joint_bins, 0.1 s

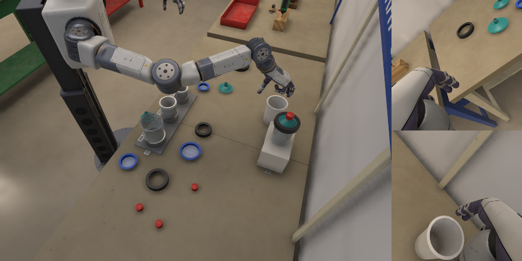R joints 79 34 -57 46 51 -67 23, 777 -395 1064, 0 1 -100, 96 -27 -1, 96, tips 15 -10 124, 24 104 125, 7 104 125, -10 40 66, -21 39 60. L joints 76 89 -69 123 93 -59 2, 451 330 1092, 0 0 -100, -84 55 0, 88, tips 15 5 124, 24 -98 126, 6 -98 125, -10 -40 66, -22 -39 59. Torso joints 750. Base. Camera 342 -1063 1731, 10 62 -78, 99 -17 -1

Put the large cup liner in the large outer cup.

131 122 128 116 126 131 128 255 128 128 128 128 128 128 128 128 128 128 128 128 128 128 128 128 128 128 128 128 128 129 232 128 128 128 128 128 128 128 128 128 128 128 128 128 128 128 128 128 128 128
